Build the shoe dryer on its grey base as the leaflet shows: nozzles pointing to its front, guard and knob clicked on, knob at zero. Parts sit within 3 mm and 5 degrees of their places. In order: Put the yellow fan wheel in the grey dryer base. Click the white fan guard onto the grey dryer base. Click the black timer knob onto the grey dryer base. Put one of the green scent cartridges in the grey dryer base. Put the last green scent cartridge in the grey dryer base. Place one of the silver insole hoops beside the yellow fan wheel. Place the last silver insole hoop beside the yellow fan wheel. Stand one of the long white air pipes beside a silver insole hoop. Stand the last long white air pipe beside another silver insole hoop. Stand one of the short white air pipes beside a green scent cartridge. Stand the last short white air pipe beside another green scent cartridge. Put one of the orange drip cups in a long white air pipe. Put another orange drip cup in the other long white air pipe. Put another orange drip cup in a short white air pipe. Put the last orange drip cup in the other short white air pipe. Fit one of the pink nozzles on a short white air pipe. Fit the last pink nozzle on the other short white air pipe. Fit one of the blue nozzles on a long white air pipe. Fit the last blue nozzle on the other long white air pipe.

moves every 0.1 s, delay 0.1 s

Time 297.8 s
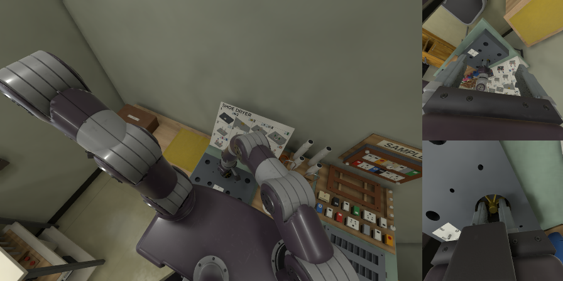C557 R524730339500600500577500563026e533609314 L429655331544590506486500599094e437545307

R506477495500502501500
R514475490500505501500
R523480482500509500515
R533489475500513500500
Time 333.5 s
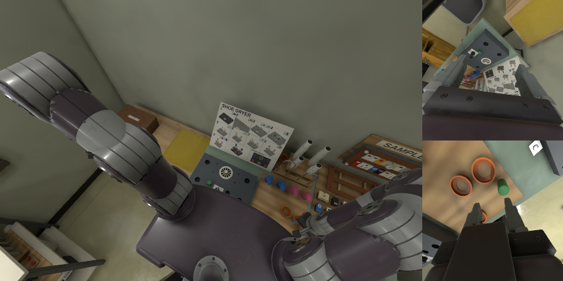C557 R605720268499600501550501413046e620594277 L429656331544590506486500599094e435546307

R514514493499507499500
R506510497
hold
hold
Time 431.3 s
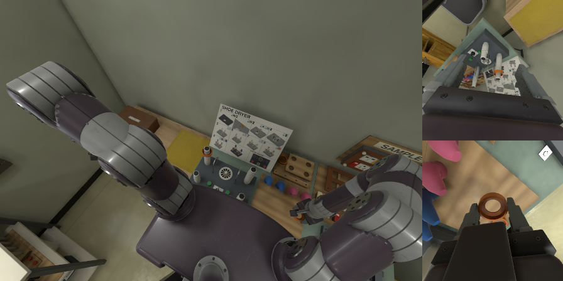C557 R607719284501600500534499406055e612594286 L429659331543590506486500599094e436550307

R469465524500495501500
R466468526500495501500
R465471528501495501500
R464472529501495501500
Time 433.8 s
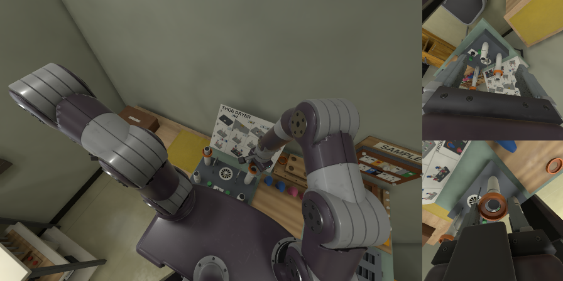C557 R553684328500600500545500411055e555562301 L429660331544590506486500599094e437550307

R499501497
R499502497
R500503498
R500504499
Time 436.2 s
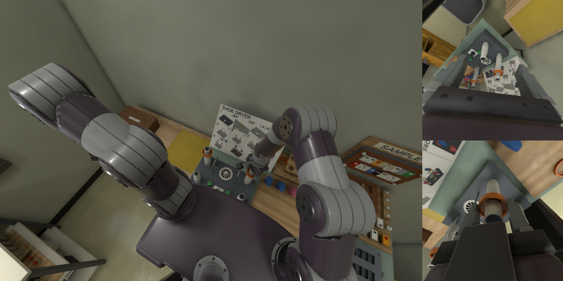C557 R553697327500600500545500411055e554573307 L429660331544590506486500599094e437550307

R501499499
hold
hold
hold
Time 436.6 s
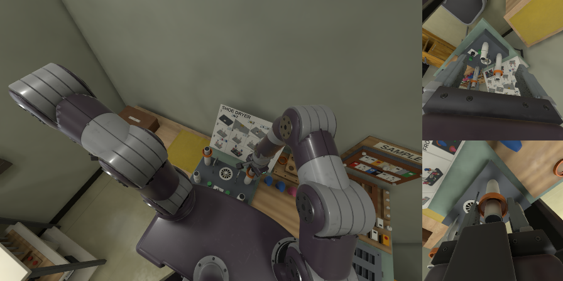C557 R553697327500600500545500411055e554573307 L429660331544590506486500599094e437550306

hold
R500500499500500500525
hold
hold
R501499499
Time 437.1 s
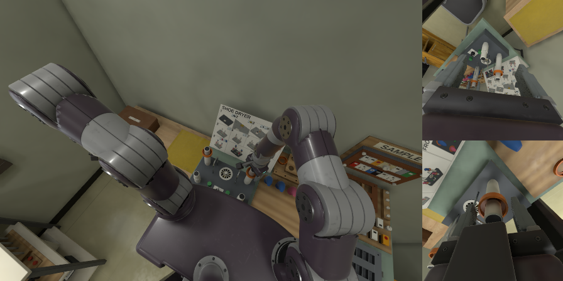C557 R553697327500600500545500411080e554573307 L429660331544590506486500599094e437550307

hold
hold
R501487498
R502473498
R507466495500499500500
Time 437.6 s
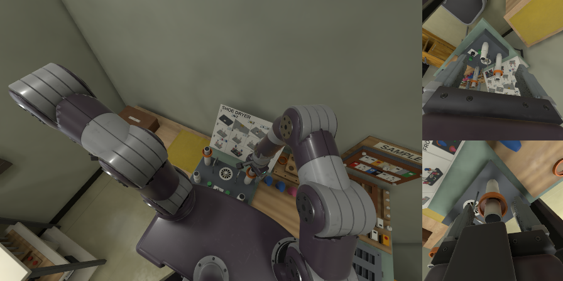C557 R553695327500600500545500411080e554571306 L429660331544590506486500599094e437550306

R514465491500498500500
R521473487500497500500
R526483483500495500500
R529496478499493500500
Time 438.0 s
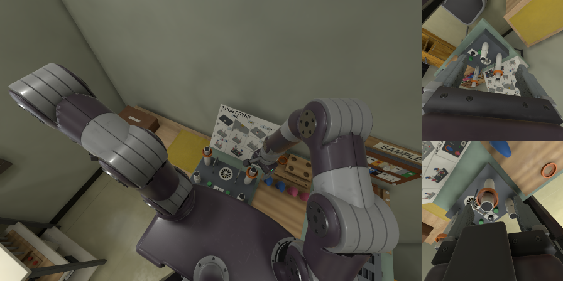C557 R558681324500600501548501412080e559559299 L429660331544590506486500599094e437550307

R529508473499492500500
R526519467499490499500
R521526462500488499500
R516529460500487500500
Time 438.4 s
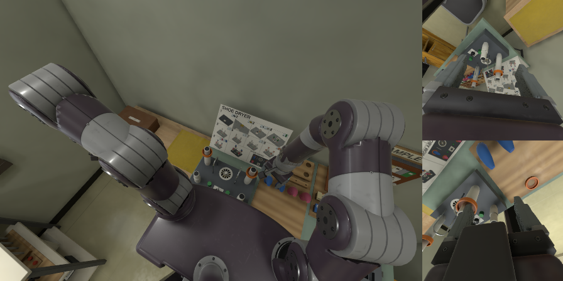C557 R570684313500600500559500419080e567559296 L429660331544590506486500599094e436550307

R513531459500487500500
R510533461500488500500
R509533461500490499500
R507534462500491499500
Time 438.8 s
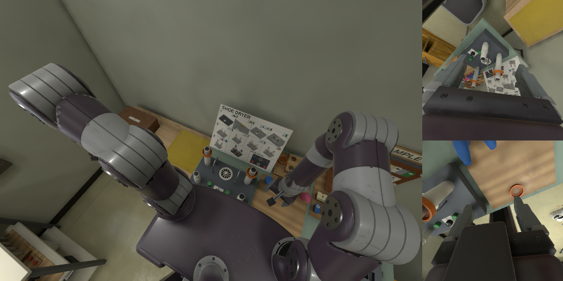C557 R575698296499600500573501432080e577571299 L429660331544590506486500599094e436551307

R507536463500492499500
R507538466500494499500
R506541468500496499500
R505543474500498499500
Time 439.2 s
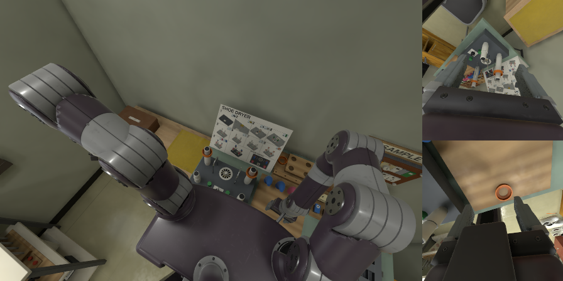C557 R578714281499600500581501441080e588590299 L429660331544590506486500599094e436551307

R504544480
R502536488
R501526494
R500514498
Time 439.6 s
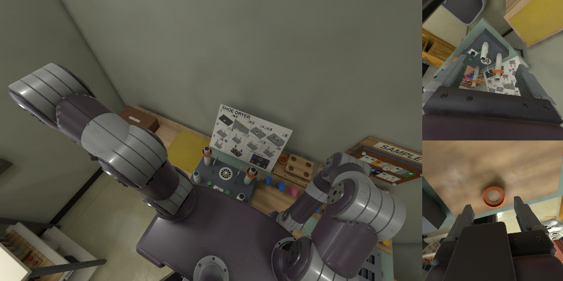C557 R579732272500600500582500443080e595611296 L429660331544590506486500599094e436551307

hold
hold
R501499499
hold
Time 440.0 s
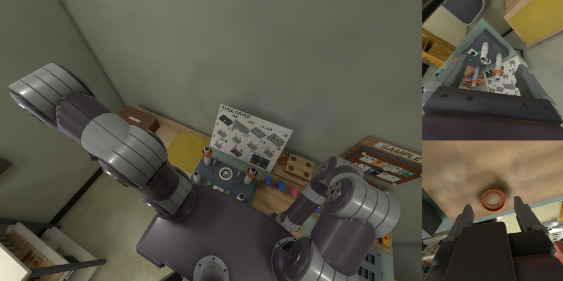C557 R579736272500600500582500443080e595615295 L429660331544590506486500599094e436551307

R501501499
R501508500
R502514500
R502514499
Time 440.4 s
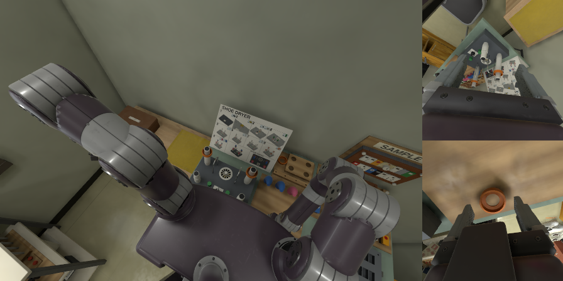C557 R579738272500600500582500443080e595616295 L429660331544590506486500599094e436551307

R501512499
R500507499
hold
hold
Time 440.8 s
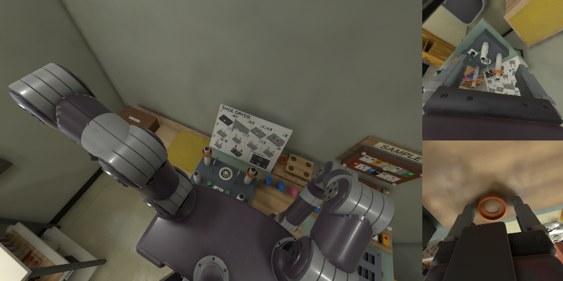C557 R580743272500600500582500443080e595621294 L429660331543590506486500599094e436551307

R500499499500499500460
R500499499500499500460
R500500499500500500460
R500500500500500500490
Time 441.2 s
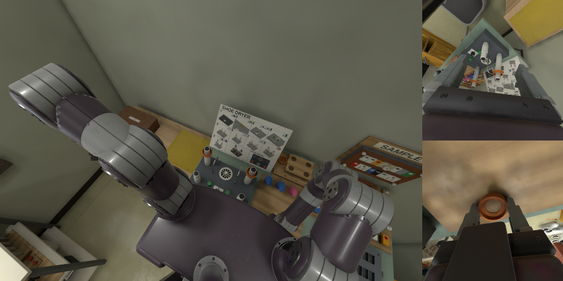C557 R579743272500600500582500443055e595621294 L429660331544590506486500599094e436551307

R500499500500500500490
R501500499500500500490
hold
hold
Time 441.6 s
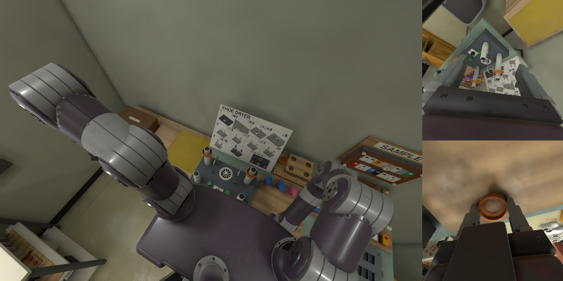C557 R579743272500600500582500443055e595621294 L429660331544590506486500599094e436551307

hold
hold
R500486500
R500471500
R498460502500499500500
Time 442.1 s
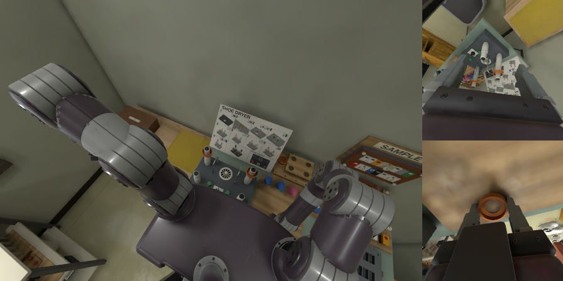C557 R579740272500600500582500443055e595619295 L429660331544590506486500599094e436551307

R494453506500497500500
R488452513500493501500
R482457520500490501500
R476463526500489500500
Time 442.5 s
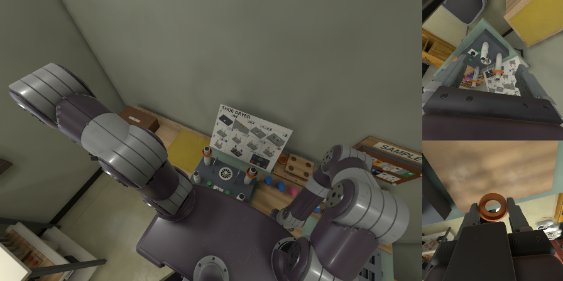C557 R577721275500600500585500448055e589599299 L429660331543590506486500599094e436551307

R472468531500489501500
R469473534500491501500
R468478535500493501500
R467482537
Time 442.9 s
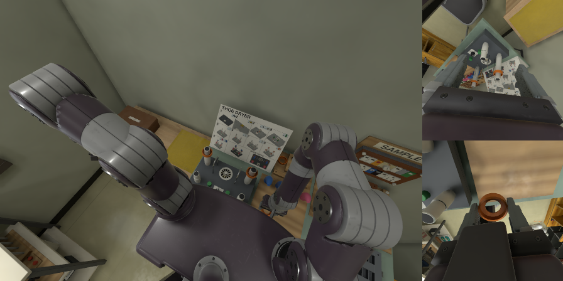C557 R565707288501600500592499461055e567581303 L429660331543590506486500599094e437551307

R466484538500498502500
R466484539500500502500
R465484539500502501500
R465486537500504500500
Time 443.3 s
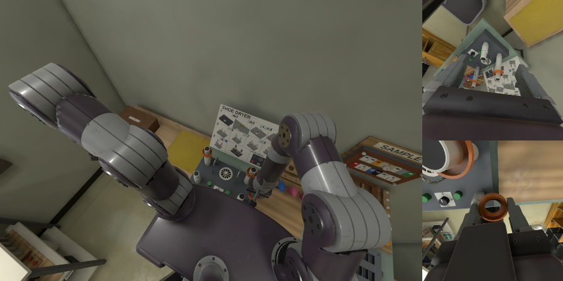C557 R551699305500600499593499464055e551572302 L429660331543590506486500599094e437550307

R464487535501505500500e477496494 Le498500500
R460488533501506501500
R457489530501506501500
R454491527500506501500
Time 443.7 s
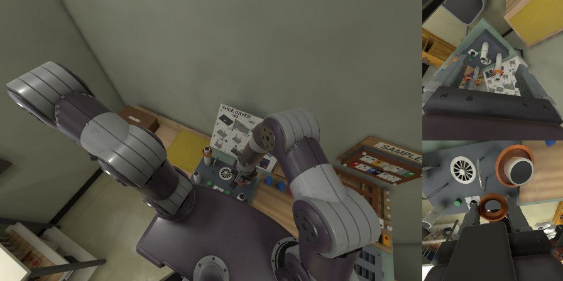C557 R535693320501600500590499457055e540569300 L429659331544590506486500599094e437550307

R452494523500506501500
R450498516501505501500
R448501509501504501500
R448504501
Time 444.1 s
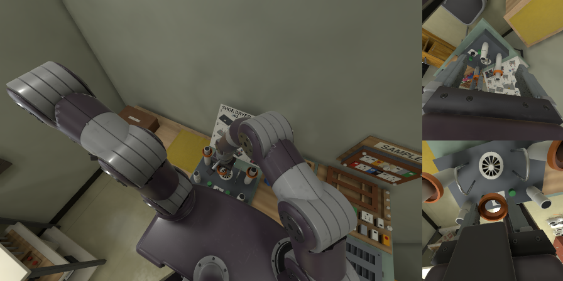C557 R514691330502600500586498449055e529573300 L429659331543590506486500599094e437550307

R449508496500501502500
R452510494500502502500
R458512495
R472515496
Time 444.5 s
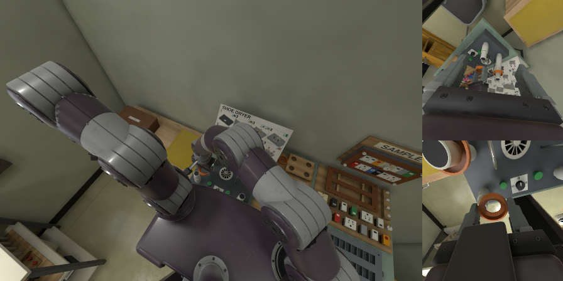C557 R492695330501600500584499446055e516580298 L429659331543590506486500599094e437550307

R485516497500501501500
R494510498
R499503499
hold
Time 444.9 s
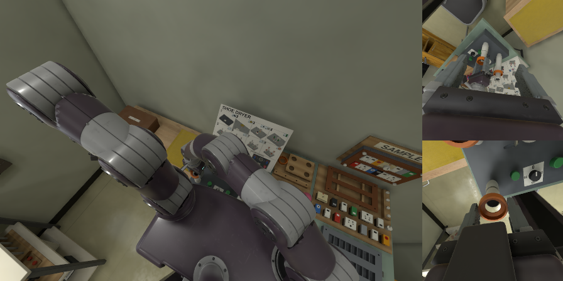C557 R484701329501600499584499445055e511588297 L429659331544590506486500599094e437550307

hold
R501499500
R502501501
R504502502
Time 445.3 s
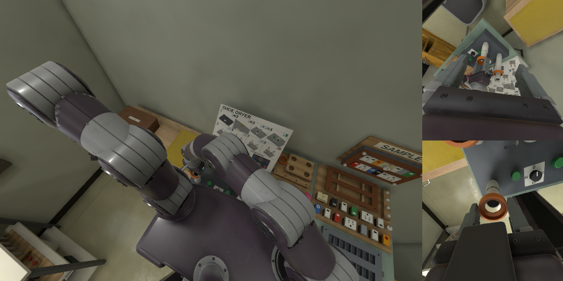C557 R484701329500600500584499445055e511588297 L429659331544590506486500599094e437550307

R503503501
R501503500
R501504499
R501505499
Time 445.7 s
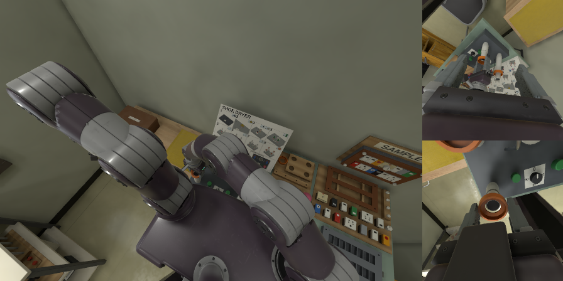C557 R484703330500600500584499445055e511589298 L429659331544590506486500599094e437550307

R501505499
R501504499
R501505499
R500505499
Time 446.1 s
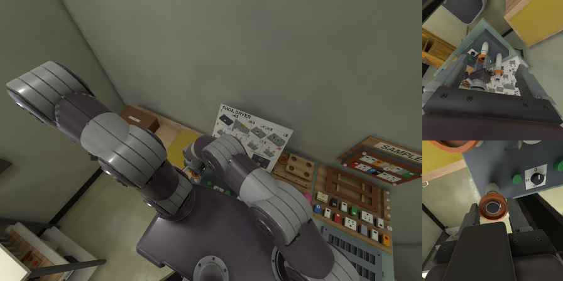C557 R485705330500600500584499445055e511591298 L429659331544590506486500599094e437550307

R500505500
R501505500
R501505500
R501505499
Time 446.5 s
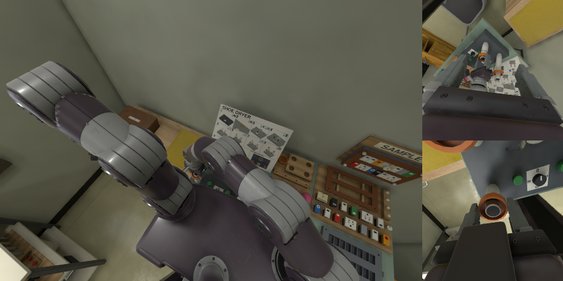C557 R485708330501600499584499445055e511593299 L429659331544590506486500599094e437550307

R501505499
R501504499
R501504499
R501505499
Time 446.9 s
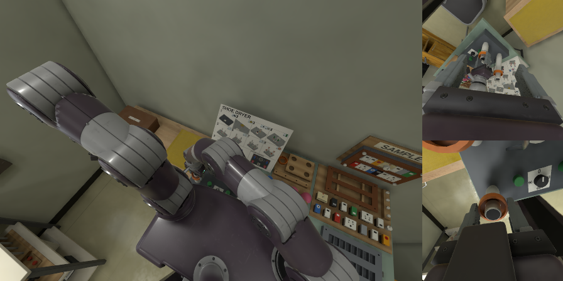C557 R485710330500600500584499445055e510595299 L429659331544590506486500599094e437550307

R500505499
R500505500
R501505500
R501505499
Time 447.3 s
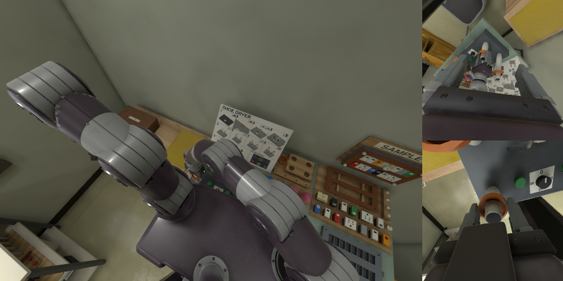C557 R484713330501600499584499445055e510598299 L429659331544590506486500599094e437550307

R501505499
R501504499
R501499499
hold
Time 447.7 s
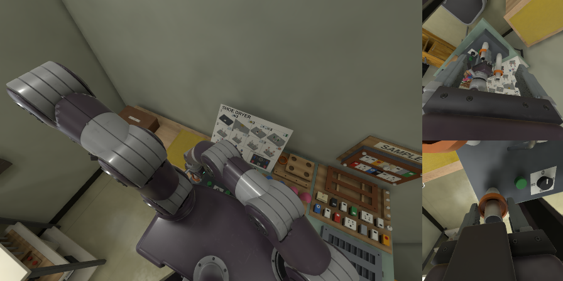C557 R484714330501600500584499445055e510600300 L429659331544590506486500599094e437550307

hold
hold
hold
hold
R501499499500500500525
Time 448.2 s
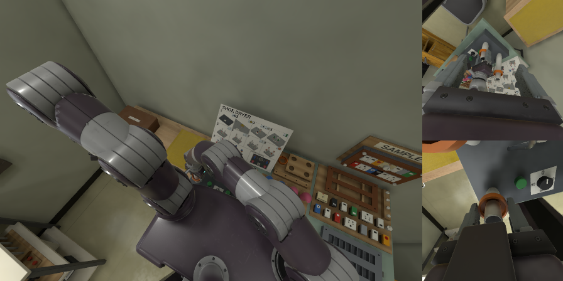C557 R485714330500600500584499445055e510599299 L429659331544590506486500599094e437550307

hold
hold
hold
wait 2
R501487500
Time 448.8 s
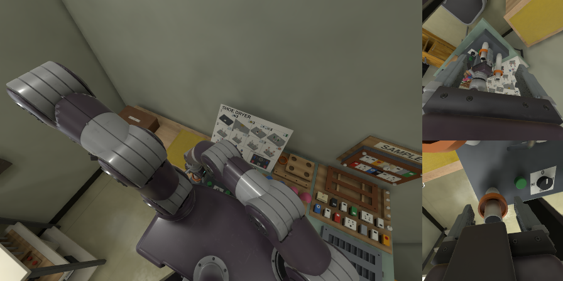C557 R485714330501600499584499445080e510599299 L429659331544590506486500599094e437550307

R501472500
R501460499
R501452498500500500500
R501449499
